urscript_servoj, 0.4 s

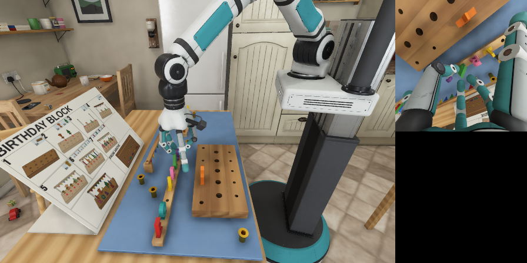R joints -46 45 84 0 51 34, 484 448 119, 0 0 -100, 98 22 -1, 24, tips 0 -20 146, 111 -36 131, 12 16 147, -12 16 146, -112 -37 130. Torso joints 766. Base. Camera 284 905 473, 24 -83 -51, -96 -27 -2
servoj([-0.8107, 0.7815, 1.4692, 0.0036, 0.8931, 0.5884])
rq_move(216)
set_thumb([0.000, -0.020, 0.146])
set_index([0.111, -0.036, 0.131])
set_middle([0.012, 0.016, 0.147])
set_ring([-0.012, 0.016, 0.146])
set_little([-0.112, -0.037, 0.130])
set_torso([0.766])
set_base([0.000, 0.000, 0.0000])

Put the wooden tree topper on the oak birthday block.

servoj([-0.7773, 0.8745, 1.4188, -0.0033, 0.8482, 0.5656])
rq_move(215)
set_thumb([0.000, -0.020, 0.147])
set_index([0.113, -0.037, 0.129])
set_little([-0.113, -0.037, 0.129])
